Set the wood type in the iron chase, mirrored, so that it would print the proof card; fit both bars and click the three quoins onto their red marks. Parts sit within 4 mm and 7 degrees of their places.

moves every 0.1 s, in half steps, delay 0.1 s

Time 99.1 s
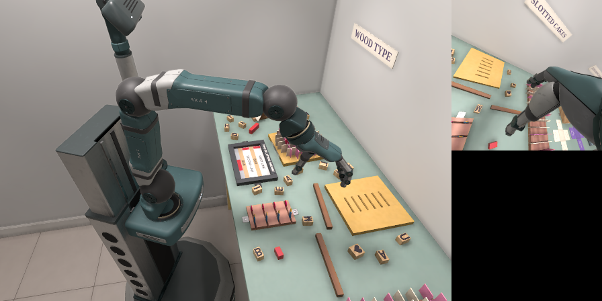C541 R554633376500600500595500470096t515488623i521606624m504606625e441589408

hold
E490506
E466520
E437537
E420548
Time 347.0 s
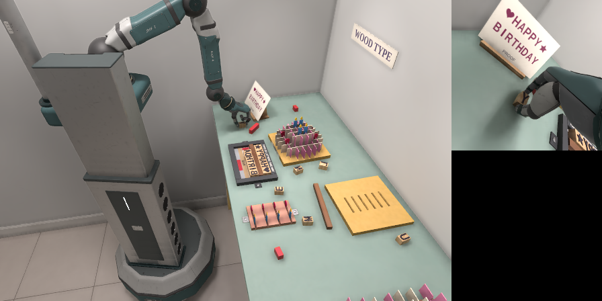C541 R511699527503600504596496526015t515526624i515568625m507544569e471560510

R498478500m500500497
R498458500m500500497
R498444500
R500446500m500501498
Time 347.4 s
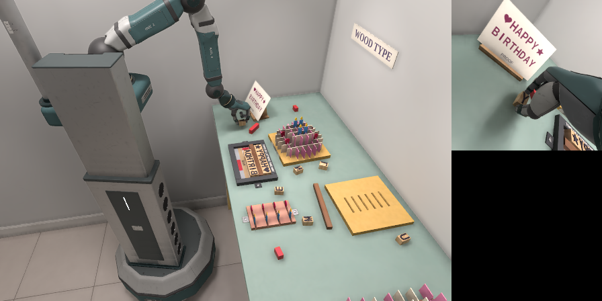C541 R511694527503600504596496526015t515526624i515567625m507544566e469556510

R500458500
R500478500
hold
hold
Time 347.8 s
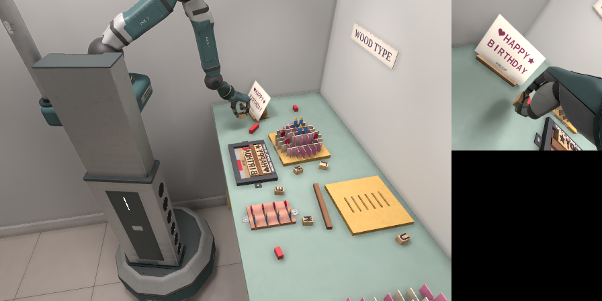C541 R511685527503600504596496526015t515526624i515567625m507545564e465548508

B499500499
B491500492
B478500478
R501498494 B462501463
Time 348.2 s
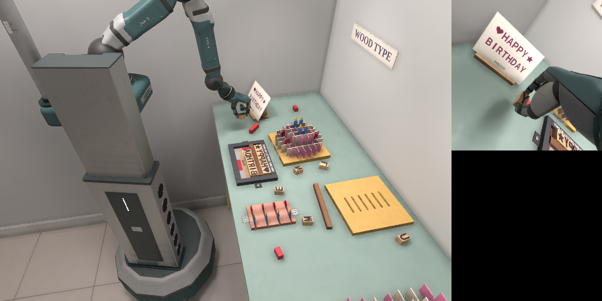C541 R512685524503600503597496525015t515526624i515567625m507545564e465548507

Rt501519495m500501499 B451502451
B444503445
B443503445
B448502451
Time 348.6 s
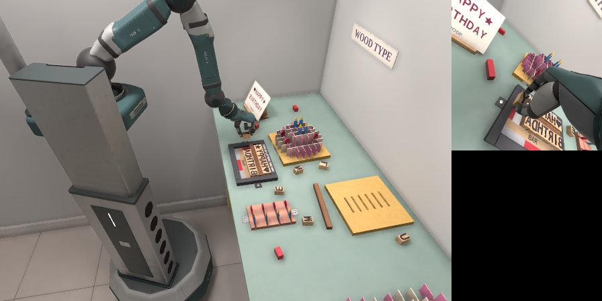C541 R514685489504600503599496512015t515526624i515567625m507545563e466548478

R500500500500500500500 B458502460
B471501472
R501500504 B487501488
R500500506
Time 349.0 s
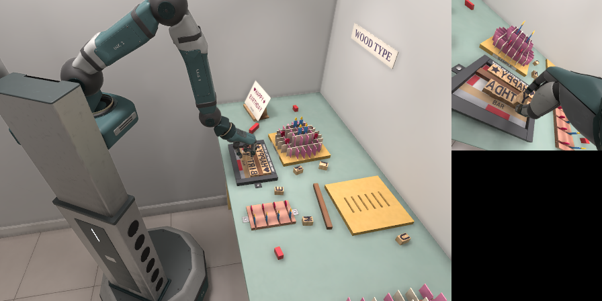C541 R512685455504600503600496499015t515526624i515567625m507546563e463548451

hold
hold
hold
hold
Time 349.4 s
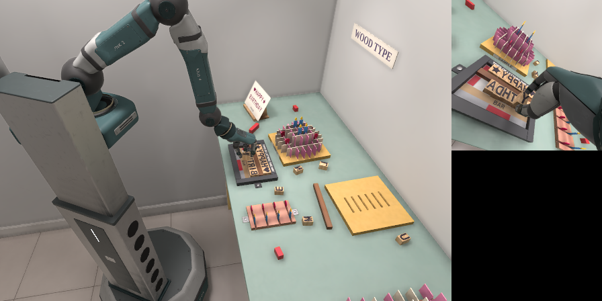C541 R512685456504600503600496500015t515526624i515567625m507546563e463548450

hold
R501500514501498497500 B500500500
R503500529501496493500
R503500555505490485500
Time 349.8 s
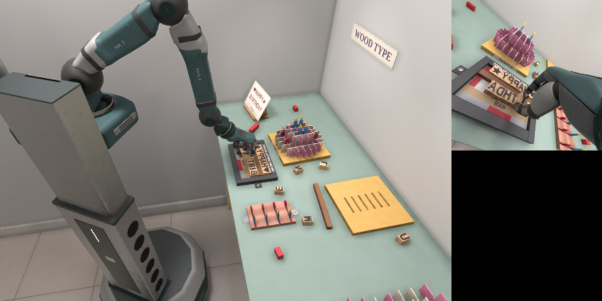C541 R512685458505600504600495501015t515526624i515567625m507546563e463548451

R501502579507488480500
R499506589508486477500
R497510585509486479500
R496512566507488484500
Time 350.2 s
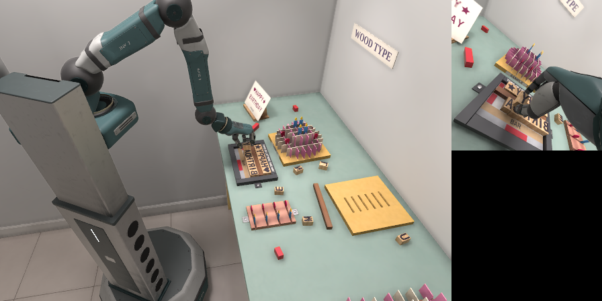C541 R513685472517598508598482508015t515526624i515567625m507546563e464552459

R497512542504494490500
R497508520504498494500
R499504507
R501500502500500500500
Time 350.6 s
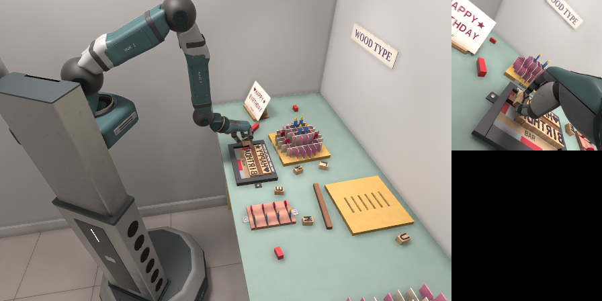C541 R513688481525596513596474512015t515526624i515567625m507546563e466557465

hold
hold
R497504499496496500500
R495510498493494499500
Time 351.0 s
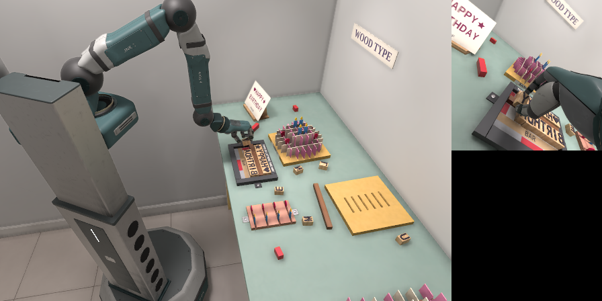C541 R513688481525596513596474513015t515526624i515567625m507546563e466557465

R493520499492492497500
R495528498492492497500
R497530499
R499526498
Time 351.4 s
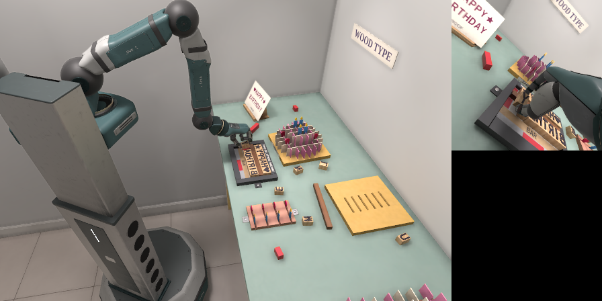C541 R512693481526596509594473519015t515526624i515567625m507546563e467561466

R499518498500500500500
R499514498
R503508497
R504504494500502500500
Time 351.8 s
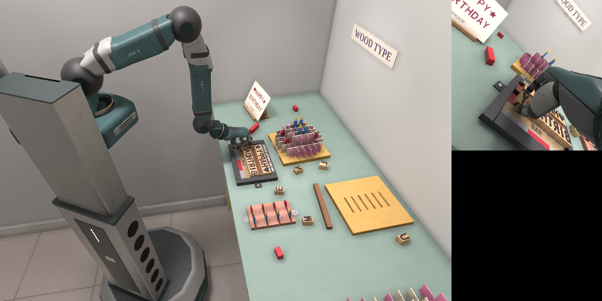C541 R512696481526596508594473519015t515526624i515567625m507546563e469565466

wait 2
R500500500
hold
Rt501514496i503486496
R502500499t500505499i501495499
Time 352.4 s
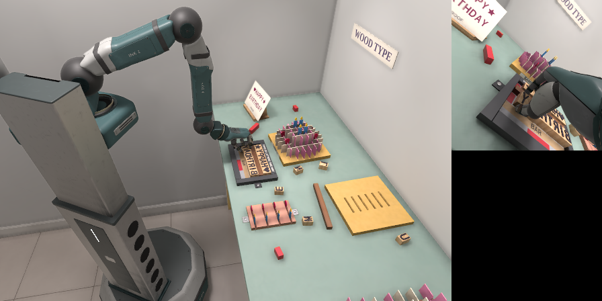C541 R512697480526596508594473519015t515526624i515567625m507546563e469566466

R503500501t500499500i500501500
R503500501t500497500i499503500
R503500501t500495500i499505500
Rt500495500i500505500m500499505
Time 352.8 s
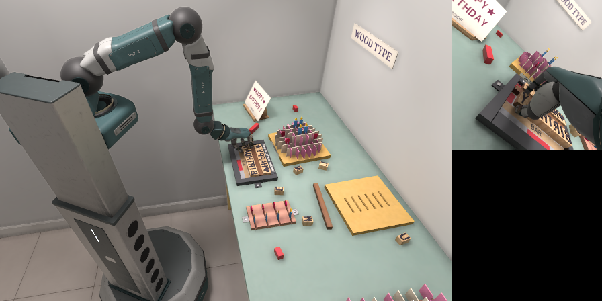C541 R513697480526596508594473519019t515524625i515569625m507546563e469566466

R502500499m500498507
R502498499t501499500i501501500m499498507
R500494500m499500506
R500482500m500500504
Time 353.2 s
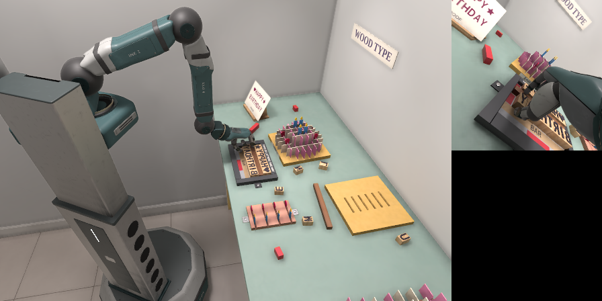C541 R513697480526596508594473519024t515520624i515574625m507543569e469566466

R506468498498500501500
R526452485496502501500m500500502
R548444470495504504500
R569452453493508505500
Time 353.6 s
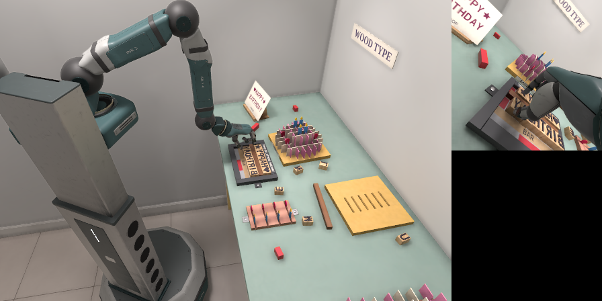C541 R514692479526596507595474519024t515520624i515574625m507543573e467559464

R582464441491508506500t500505500i500495500
R584478434490508506500
R581486429490508506500t500505500i500495500
R578492426491508506500i500497499
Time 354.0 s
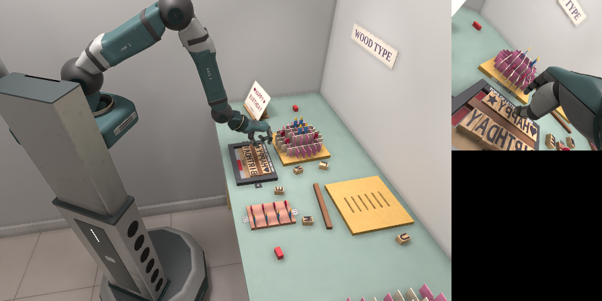C541 R532682467522598500597479515019t516523624i515571626m506544574e465553456

R577494422491508506500t500508498i501491498m500500498
R572496417491508506500t500503499i500496499m500500499
R569498414491508506500t500508498i500492498m500500498
R564500412491508506500t500500501i500501500m500500501
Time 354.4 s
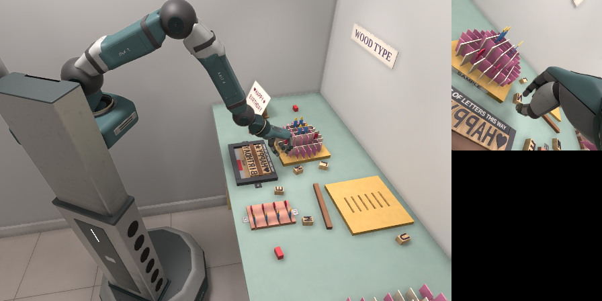C541 R548681451516598493598484510009t516529623i516563624m506544573e468557448

R562502408493508505500t500506499i500495499m500500499
R560504407493506505500t499495501i499506502m500500502
R555506407493506505500
R550508405493506505500
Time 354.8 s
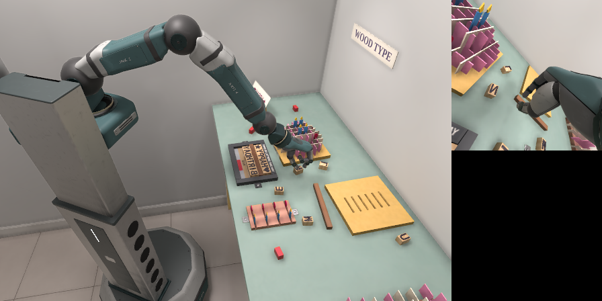C541 R561682432511598487599489506005t516533623i516562624m506543573e470565439

R547512402494506507500
R542520406494506507500
R535528415495506504500
R524530441496504501500
